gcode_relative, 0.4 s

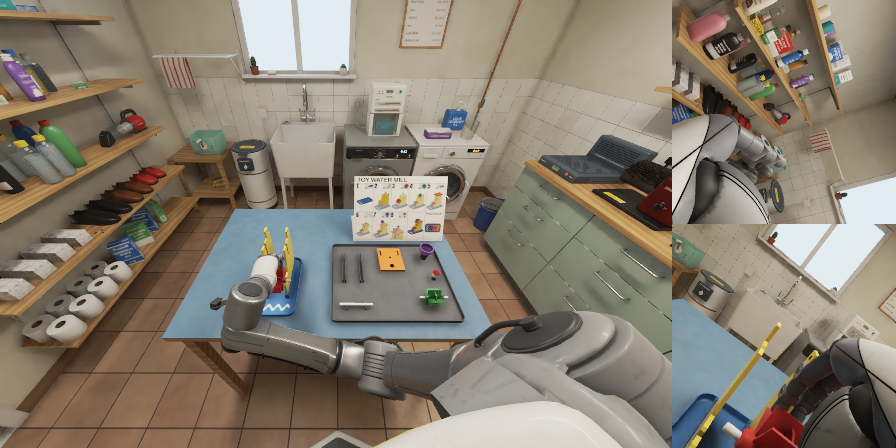R 602 -36 994, 34 -18 -92, 83 -40 38, 51, tips 12 11 134, 25 78 135, 7 78 136, -11 80 131. L 508 354 1468, 69 -71 16, -72 -64 26, 104, tips 9 10 133, 25 -112 135, 6 -113 135, -11 -113 131. Base. Head -26 41. Camera 130 -33 1579, 68 -33 -65, -43 -90 0

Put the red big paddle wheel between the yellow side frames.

T1 G91 G1 X32.1 Y2.9 Z-18.0 A0.0 B0.0 C0.0 S36.5
T2 G91 G1 X0.2 Y-0.6 Z0.1
